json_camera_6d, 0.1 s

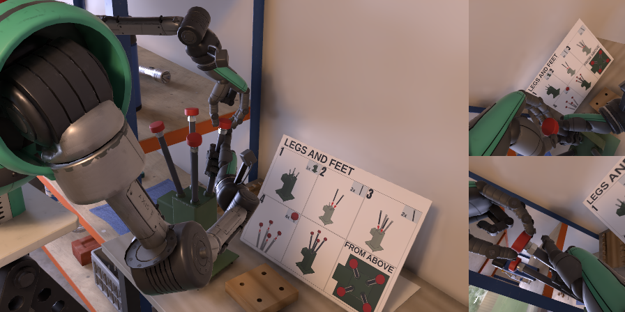R -85 -22 1241, -81 -44 39, 53 -27 80, 0, tips 64 98 77, 23 44 56, 5 45 53, -13 44 53, -28 41 61. L -22 -75 1187, -22 87 44, -87 3 -49, 23, tips 15 -28 124, 24 -67 125, 6 -66 125, -10 -40 60, -21 -40 54. Base. Camera 897, 1 -88 -48
{"right": {"position": [-0.085, -0.022, 1.241], "rotation": [0.248, -0.856, -0.454, 0.531, -0.272, 0.803], "gripper": 0.000, "thumb": [0.064, 0.098, 0.077], "index": [0.023, 0.044, 0.056], "middle": [0.005, 0.045, 0.053], "ring": [-0.013, 0.044, 0.053], "little": [-0.028, 0.041, 0.061]}, "left": {"position": [-0.022, -0.075, 1.187], "rotation": [0.437, 0.488, -0.755, -0.873, 0.027, -0.488], "gripper": 0.023, "thumb": [0.015, -0.028, 0.124], "index": [0.024, -0.067, 0.125], "middle": [0.006, -0.066, 0.125], "ring": [-0.010, -0.040, 0.060], "little": [-0.021, -0.040, 0.054]}, "base": [0.000, 0.000, 0.000]}

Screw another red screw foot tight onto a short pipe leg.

{"right": {"position": [-0.086, -0.021, 1.241], "rotation": [0.226, -0.868, -0.443, 0.532, -0.271, 0.802], "gripper": 0.000, "thumb": [0.064, 0.096, 0.080], "index": [0.023, 0.047, 0.056], "middle": [0.005, 0.047, 0.052], "ring": [-0.013, 0.046, 0.052], "little": [-0.028, 0.042, 0.060]}, "left": {"position": [-0.024, -0.075, 1.186], "rotation": [-0.061, 0.430, -0.901, -0.974, -0.225, -0.042], "gripper": 0.009, "thumb": [0.015, -0.038, 0.121], "index": [0.023, -0.061, 0.123], "middle": [0.006, -0.060, 0.123], "ring": [-0.010, -0.040, 0.058], "little": [-0.021, -0.040, 0.053]}, "base": [0.000, 0.000, 0.000]}
